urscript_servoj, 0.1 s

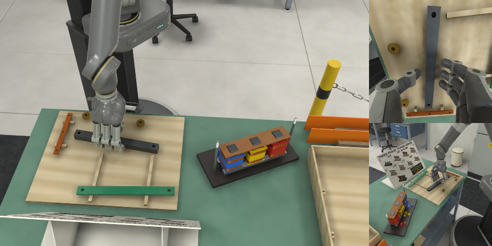R joints 26 27 -21 122 7 39 -11, 381 -311 851, 0 0 -100, 53 -85 0, 45, tips 0 -35 176, 30 33 178, 0 33 178, -30 34 178. Torso joints 720. Base. Camera 1080 -723 1795, -46 48 -75, 72 70 1
servoj([0.4518, 0.4696, -0.3653, 2.1305, 0.1254, 0.6820, -0.1962])
rq_move(180)
set_thumb([0.000, -0.035, 0.176])
set_index([0.030, 0.033, 0.178])
set_middle([0.000, 0.033, 0.178])
set_ring([-0.030, 0.034, 0.178])
set_torso([0.720])
set_base([0.000, 0.000, 0.0000])

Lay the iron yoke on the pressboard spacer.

servoj([0.4678, 0.4992, -0.3479, 2.1323, 0.1560, 0.6452, -0.2034])
rq_move(188)
set_thumb([0.000, -0.031, 0.176])
set_index([0.030, 0.028, 0.178])
set_middle([0.000, 0.029, 0.178])
set_ring([-0.030, 0.029, 0.178])
set_base([0.000, 0.000, 0.0002])
